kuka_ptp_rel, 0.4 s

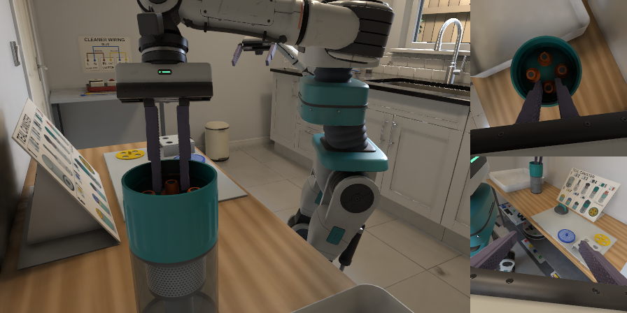R joints -14 58 44 124 -52 91 -43, 314 -261 336, 19 85 -48, 97 -24 -4, 128. L joints 96 81 -88 75 -112 100 96, 386 683 233, -9 34 -94, 96 27 0, 26. Torso joints 387. Camera 260 1101 429, 8 -94 -34, -100 -9 1

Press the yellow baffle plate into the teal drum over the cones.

R: PTP_REL {A1 -0.06, A2 -0.09, A3 0.01, A4 0.00, A5 -0.05, A6 0.04, A7 -0.08}
L: PTP_REL {A1 1.20, A2 -0.33, A3 0.90, A4 -0.42, A5 -0.54, A6 1.88, A7 -0.85}
L: GRIP(33.4)
